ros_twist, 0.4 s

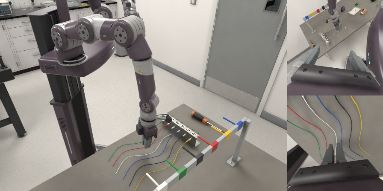R 424 -325 67, -5 -2 -100, 57 -82 -1, 12. L 267 97 406, 31 -70 -64, -94 -15 -30, 94. Base. Camera 556 -948 752, -19 81 -56, 98 22 -1

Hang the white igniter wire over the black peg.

right_twist: {linear: {x: 0.001, y: -0.001, z: -0.011}, angular: {x: 0.00, y: 0.00, z: -0.02}}
right_gripper: {position: 0.012}
left_twist: {linear: {x: 0.001, y: 0.001, z: 0.000}, angular: {x: 0.00, y: 0.00, z: 0.00}}
left_gripper: {position: 0.094}
cmd_vel: {linear: {x: 0.000, y: 0.000}, angular: {z: 0.000}}
